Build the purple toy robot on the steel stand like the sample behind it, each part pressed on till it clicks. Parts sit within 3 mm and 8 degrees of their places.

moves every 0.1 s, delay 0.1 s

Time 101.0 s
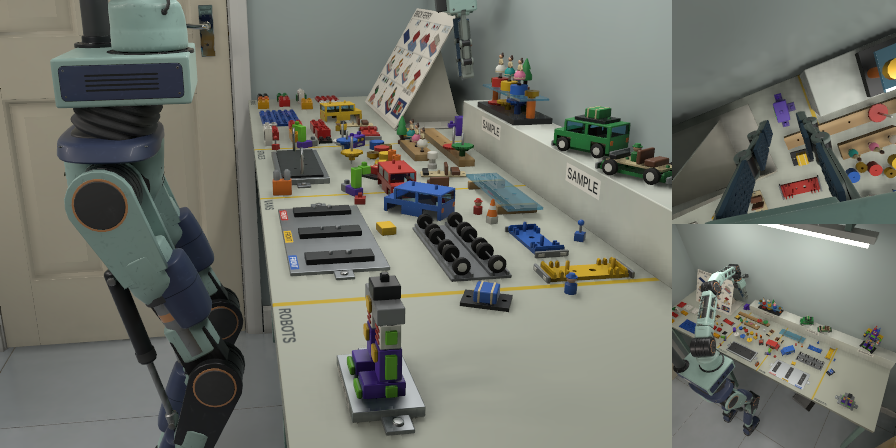C518 R567551676513599500503500400039e482463636

R502530502
R501514499
R501504499500500500500
R500500499
hold
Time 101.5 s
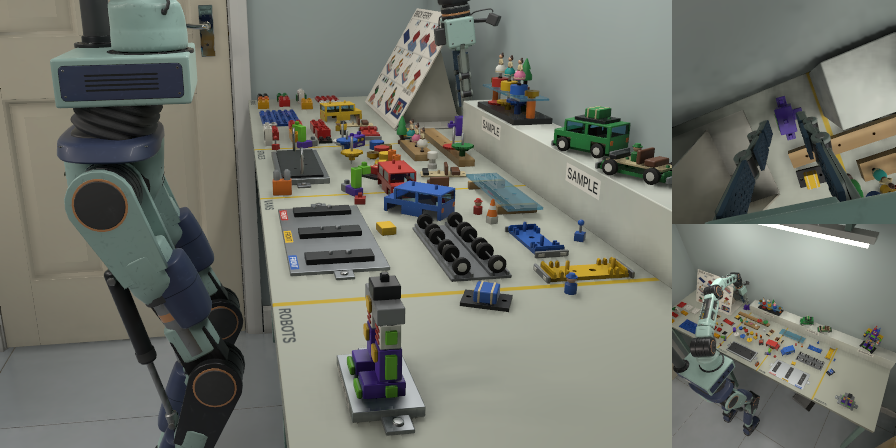C518 R568566677514599501502500400039e484471637

hold
R500507499
R500515499
R500521499
R500521500
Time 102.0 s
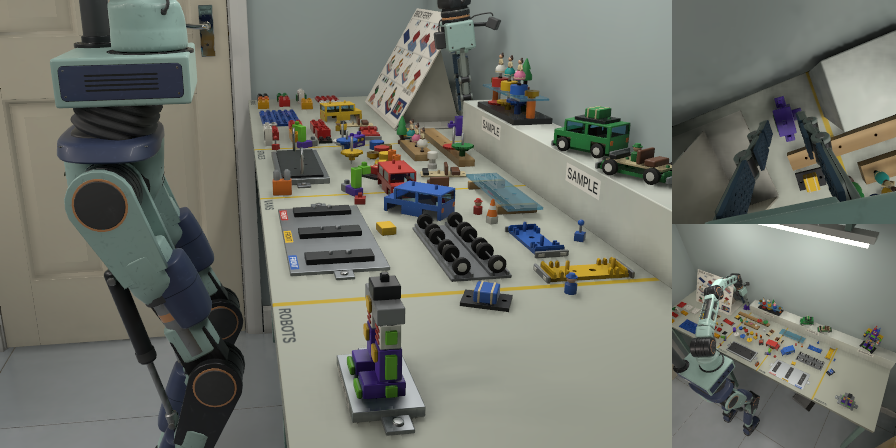C518 R568569677514599501502500400039e484472637

R500516500
R500511500
R500505500
hold
hold
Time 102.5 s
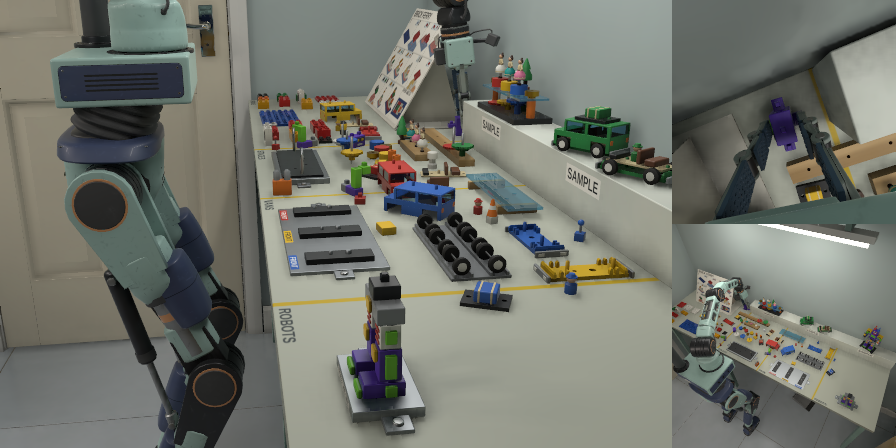C518 R568577677514599501502500400039e485477638

R500500500500499500478
hold
hold
hold
hold
